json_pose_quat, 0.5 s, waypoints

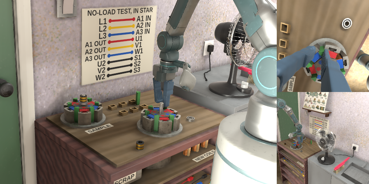R 501 -192 92, 0 -1 -100, -99 16 0, 21. Camera -204 929 604, 56 -75 -34, -79 -61 6
{"arm": {"position": [0.501, -0.192, 0.092], "rotation": [0.003, 0.647, -0.762, 0.002], "gripper": 0.021}}

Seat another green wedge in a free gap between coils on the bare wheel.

{"arm": {"position": [0.507, -0.195, 0.094], "rotation": [0.001, 0.649, -0.761, 0.002]}}
